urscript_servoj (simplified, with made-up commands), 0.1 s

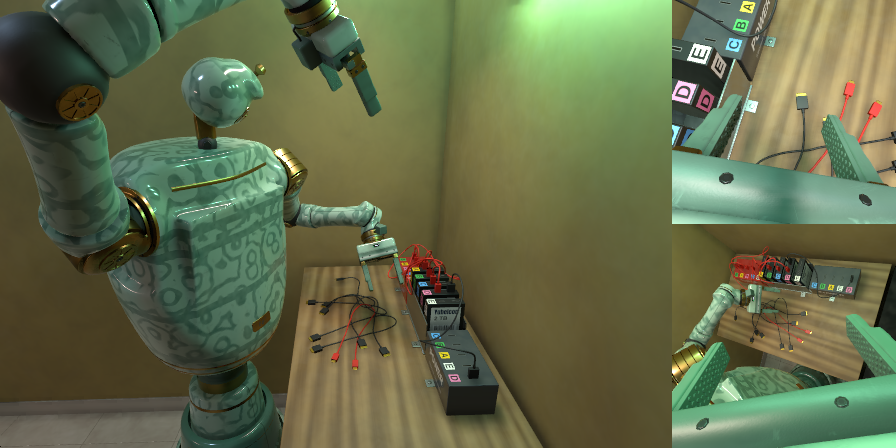R joints 145 25 -87 86 -65 89 -5, 367 21 691, 11 62 -78, 80 -52 -29, 110. L joints -35 38 33 132 99 -79 145, 308 346 178, 49 -46 -74, -81 -55 -19, 76. Torso joints 364. Base. Camera 645 -542 700, -46 82 -34, 88 48 -2
right: servoj([2.5348, 0.4319, -1.5249, 1.5008, -1.1352, 1.5505, -0.0890])
right: rq_move(0)
left: servoj([-0.6192, 0.6668, 0.5806, 2.3050, 1.7263, -1.3849, 2.5262])
left: rq_move(79)
set_torso([0.364])
set_base([0.000, 0.000, 0.0000])

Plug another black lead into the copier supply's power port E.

left: servoj([-0.6336, 0.4891, 0.5366, 2.2394, 1.7241, -1.2912, 2.3769])
left: rq_move(75)
set_base([0.000, 0.000, -0.0002])
